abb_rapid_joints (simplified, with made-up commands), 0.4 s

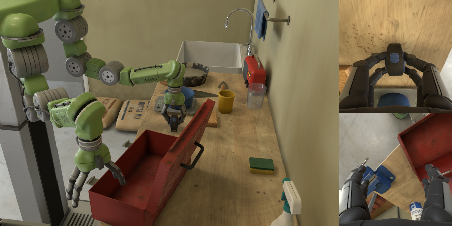R joints 45 17 87 14 110 160 18, 428 -549 1106, 0 0 -100, 69 72 0, 126, tips 18 -74 147, 18 74 147, -18 74 147, -18 -74 147. L joints -10 5 65 36 51 -136 61, 565 115 951, 0 0 -100, -100 -1 0, 25, tips 19 18 146, 18 -23 146, -18 -19 146, -18 22 145. Torso joints 754. Camera 731 -1241 1770, -12 86 -50, 99 14 1
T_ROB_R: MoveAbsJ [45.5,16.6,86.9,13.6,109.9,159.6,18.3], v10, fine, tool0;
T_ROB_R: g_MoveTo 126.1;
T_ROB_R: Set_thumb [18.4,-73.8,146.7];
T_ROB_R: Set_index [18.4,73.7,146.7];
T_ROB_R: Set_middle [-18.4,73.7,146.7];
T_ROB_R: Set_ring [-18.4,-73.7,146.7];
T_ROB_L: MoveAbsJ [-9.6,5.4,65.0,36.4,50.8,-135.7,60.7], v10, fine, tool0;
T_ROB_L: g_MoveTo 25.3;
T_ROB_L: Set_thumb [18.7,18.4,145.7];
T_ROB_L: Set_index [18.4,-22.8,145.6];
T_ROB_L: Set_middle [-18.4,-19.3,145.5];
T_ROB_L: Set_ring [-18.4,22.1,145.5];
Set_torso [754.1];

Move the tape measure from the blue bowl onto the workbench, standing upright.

T_ROB_L: MoveAbsJ [-9.6,5.3,64.1,36.8,50.0,-134.6,60.0], v20, fine, tool0;
T_ROB_L: g_MoveTo 26.9;
T_ROB_L: Set_thumb [18.7,19.5,145.7];
T_ROB_L: Set_index [18.4,-24.2,145.8];
T_ROB_L: Set_middle [-18.4,-20.6,145.7];
T_ROB_L: Set_ring [-18.4,23.5,145.7];
